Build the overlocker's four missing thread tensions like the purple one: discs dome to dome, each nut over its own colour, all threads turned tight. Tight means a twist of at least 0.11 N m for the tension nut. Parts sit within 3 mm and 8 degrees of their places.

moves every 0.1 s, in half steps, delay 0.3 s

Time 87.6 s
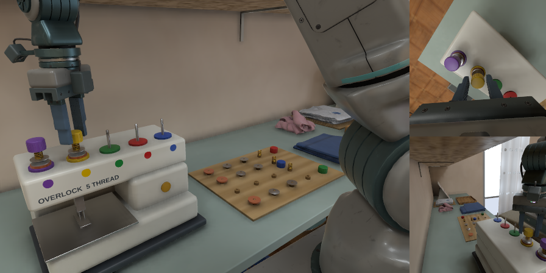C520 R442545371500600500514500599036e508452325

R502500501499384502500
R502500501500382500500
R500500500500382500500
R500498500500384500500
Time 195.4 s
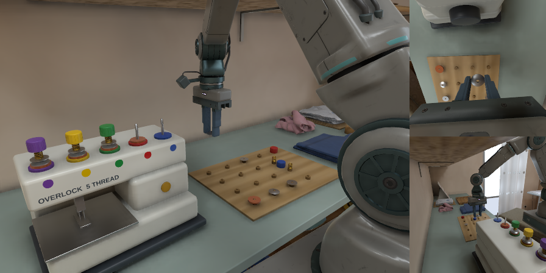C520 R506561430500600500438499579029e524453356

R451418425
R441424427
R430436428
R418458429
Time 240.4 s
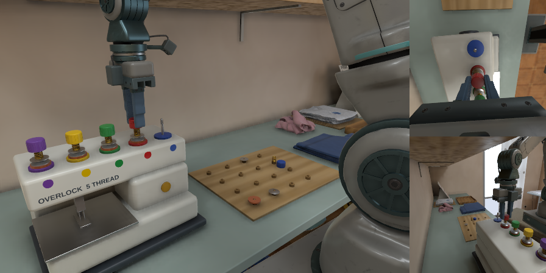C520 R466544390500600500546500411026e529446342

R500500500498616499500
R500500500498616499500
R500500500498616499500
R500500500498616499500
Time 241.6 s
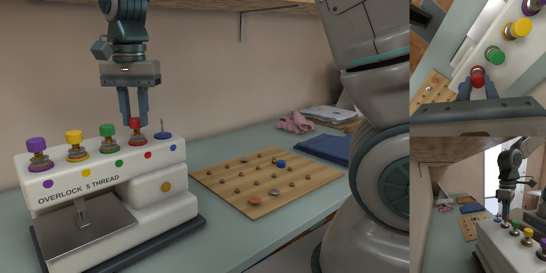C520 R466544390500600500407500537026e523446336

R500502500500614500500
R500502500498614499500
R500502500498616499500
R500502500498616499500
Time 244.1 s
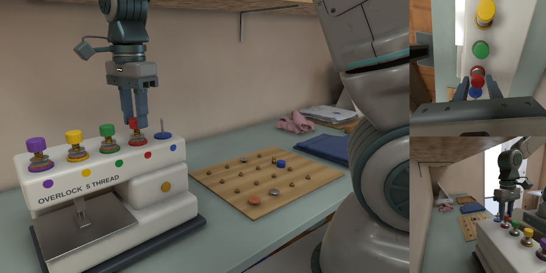C520 R466544390500600500413500548036e523446336

R500500500500384500500
R503500499500384500500
R500500500500384500500
R500500500500384500500
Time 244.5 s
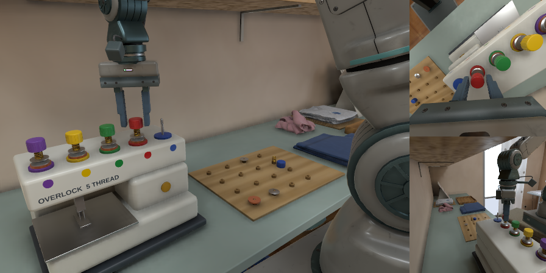C520 R466544390500600500402500480036e525446338

R500500500499386502500
R502500501499386502500
R502498501502384501500
R500500500502384501500
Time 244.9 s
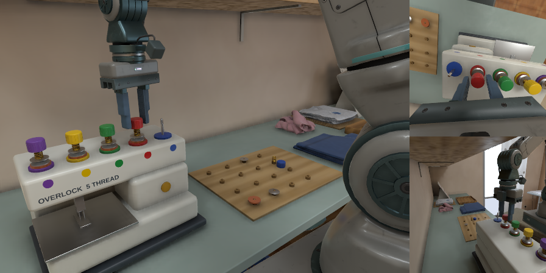C520 R466544390500600500447500415036e527446340

R500500500502384501500
R500500500500384500500
R500500500500384500500e504500506
R500500500500384500500
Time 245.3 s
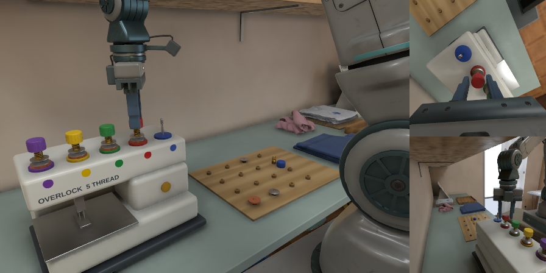C520 R466544390500600500524500403036e529446342

R500500500500408500500
R500500500500452500500
R500500500
hold
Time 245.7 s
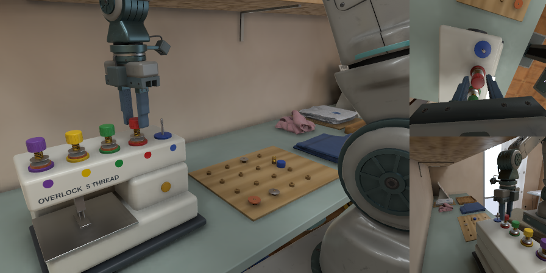C520 R466544390500600500591500459036e530446345

R502500501500500500482
hold
hold
hold
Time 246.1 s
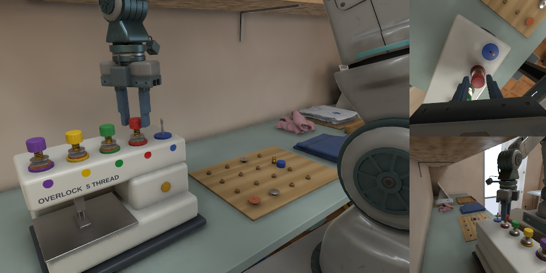C520 R466544390500600500595500470036e531446345

R500500500500524500500
R500500500500568500500
R500500500500602500500
R500500500500614500500
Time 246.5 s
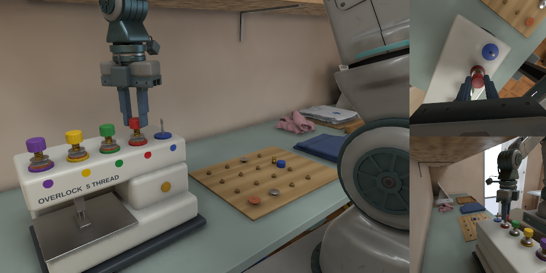C520 R466544390500600500595500469027e531446345

R500500500500616500500
R500500500500616500500
R500500500500616500500
R500500500498616499500
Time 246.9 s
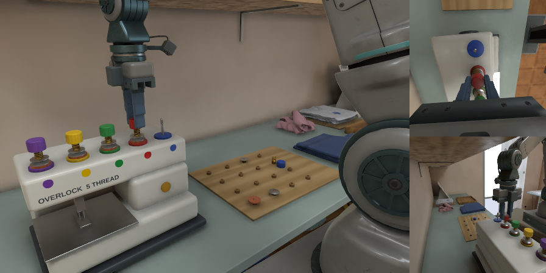C520 R466544390500600500554500416027e529446343

R500500500498616499500
R500500500498616499500
R500500500498616499500
R500500500498616499500
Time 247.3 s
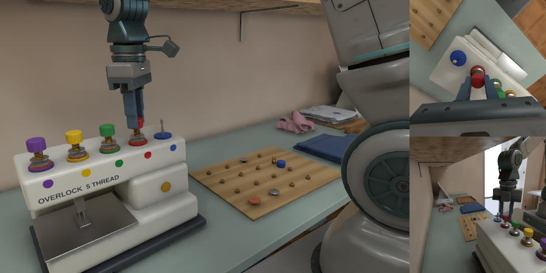C520 R466544390500600500477500403027e528446341

R500500500498616499500
R500500500500614500500
R500500500500616500500
R500500500500616500500
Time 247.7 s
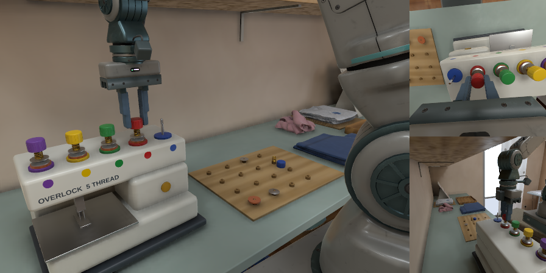C520 R466544390500600500409500459027e525446338

R500500500500616500500
R500500500500616500500
R500500500498616499500
R500500500498616499500e483504484
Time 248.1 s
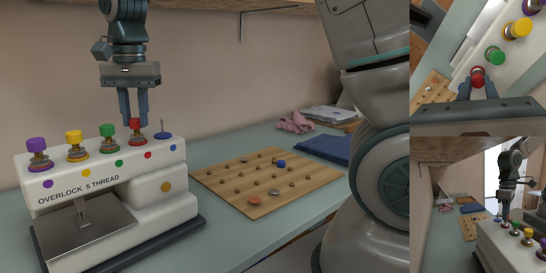C520 R466544390500600500407500537027e523446336

R500502500498616499500
R500502500498616499500
R500502500498614499500
R500502500498614499500
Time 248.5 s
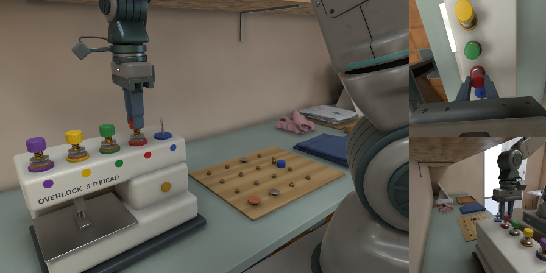C520 R466544390500600500463500593027e520446333

R500502500498592499500
R500502500498550499500
hold
hold
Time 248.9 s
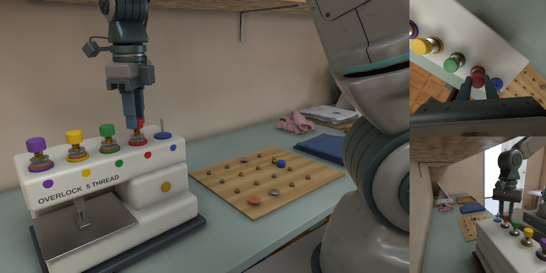C520 R466544390500600501536499593027e518447330

hold
R500502500499500502510
hold
hold
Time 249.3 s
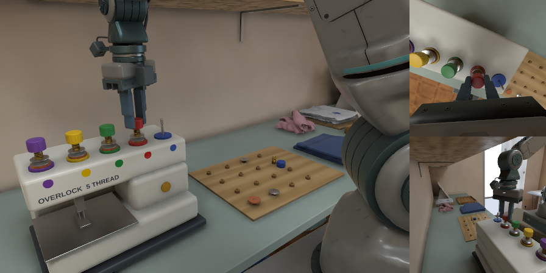C520 R466544390500600500542499591027e518447330

hold
R500498500498474499500
R500498500500432500500
R502500501500398500500
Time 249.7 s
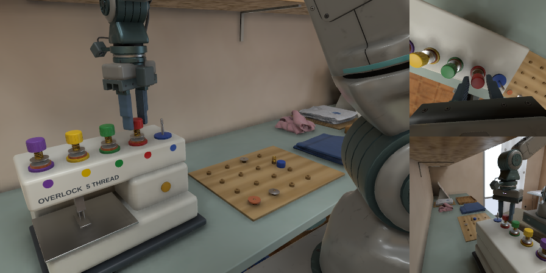C520 R466545390500600500543500591037e518447330

R502500501502386501500
R500500500502384501500
R500500500500384500500
R500500500500384500500
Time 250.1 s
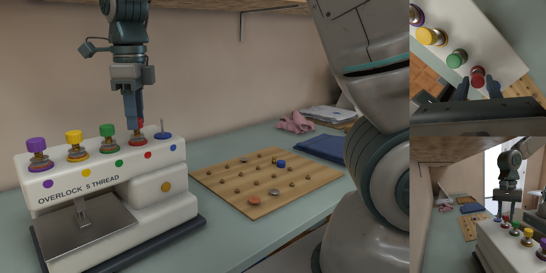C520 R467545390500600500484500599037e520447332

R500500500500384500500
R500498500502384501500
R501498498500386500500
R500500500500386500500
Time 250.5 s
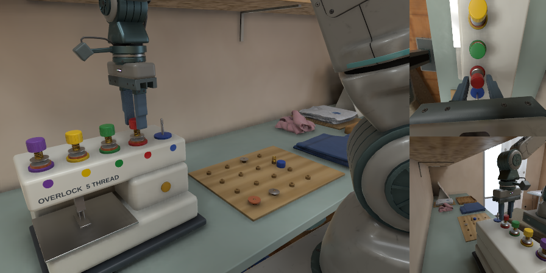C520 R466545390500600500424500565037e522446334

R500500500500384500500
R502500501500384500500
R502500501500384500500
R500500500500384500500
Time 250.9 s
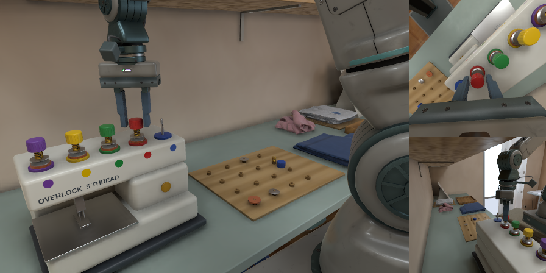C520 R466544390500600500400500490037e524446337

R500500500499384502500
R500500500499384502500
R500500500502384501500
R500500500502384501500
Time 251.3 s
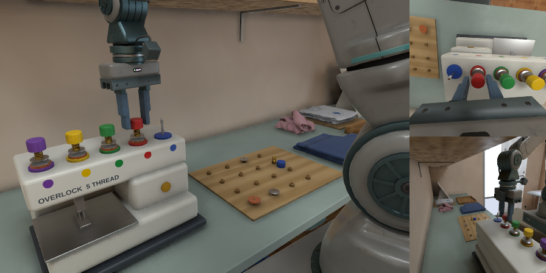C520 R466544390500600500447500415037e527446340

R501500498500384500500
R502500501500384500500
R500500500500386500500
R500500500502386501500e506500505
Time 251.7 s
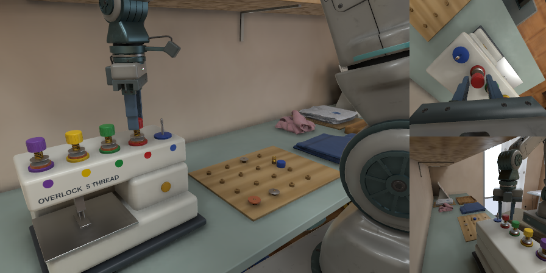C520 R467545390500600500524500403037e529446343

R500500500502384501500
R500500500500408500500
R502498501500452500500
R500500500500486500500
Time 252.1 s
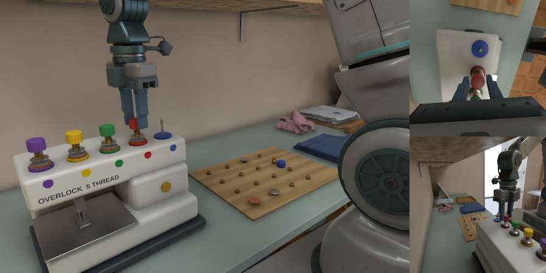C520 R466545390500600500581500441037e530446344

hold
R500500500500500500482
hold
hold
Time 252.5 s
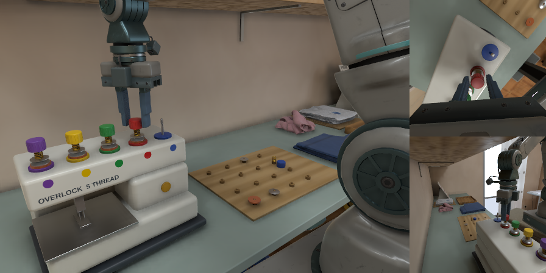C520 R466545390500600500595500470037e531446345

hold
R500500500500524500500
R500500500500568500500
R500500500500602500500
R500500500500614500500
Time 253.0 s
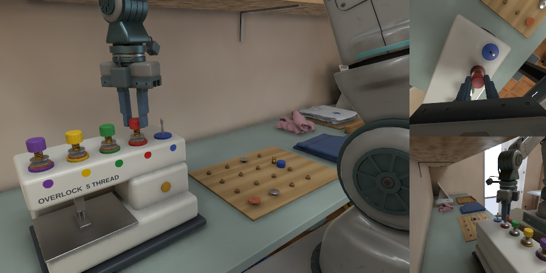C520 R466545390500600500595500470027e531446345

R500500500500614500500
R500500500498616499500
R500500500498616499500
R500500500500616500500
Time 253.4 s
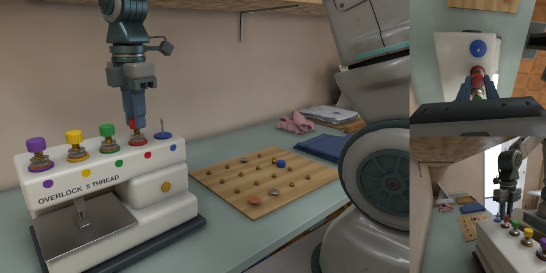C520 R466545390500600500554500416027e529446343

R500500500500616500500
R500500500497616501500
R500500500497616501500
R500500500498616499500
